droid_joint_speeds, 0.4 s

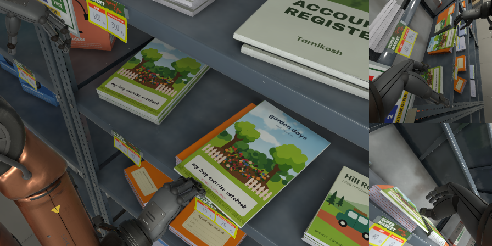R joints -49 77 -35 118 -1 -94 18, 505 110 95, 67 50 -55, 44 32 84, 24, tips 12 22 104, 18 58 105, 3 57 105, -10 58 102. L joints 15 -32 -20 140 -6 30 -38, 248 351 259, 0 0 -100, -100 0 0, 81, tips 13 10 103, 18 -89 104, 3 -89 105, -11 -90 102. Torso joints 437. Camera 460 -280 708, 7 68 -73, 100 -10 0

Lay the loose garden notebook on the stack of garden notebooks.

[0.30, 0.55, 0.20, -0.60, 0.21, -0.50, -0.11, 0.70, 0.000, 0.000, 0.000, 0.000, 0.000, 0.000, 0.000, 0.000, 0.000, 0.000, 0.000, 0.000, 0.00, 0.00, 0.00, 0.00, 0.00, 0.00, 0.00, 0.00, 0.000, 0.000, 0.000, 0.000, 0.000, 0.000, 0.000, 0.000, 0.000, 0.000, 0.000, 0.000, 0.000]
